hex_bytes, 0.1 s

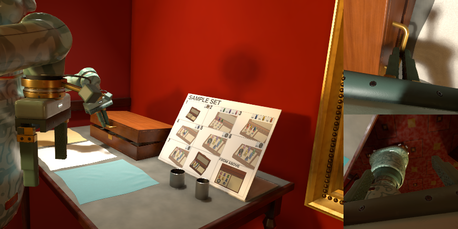R -210 191 465, 0 100 0, 1 0 -100, 110. L -279 289 1193, 27 94 22, -71 35 -62, 8. Base. Camera 1200, 1 19 98, 100 -5 0

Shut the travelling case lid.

8008008008008008000007FF81F82C800800800F4D800800800
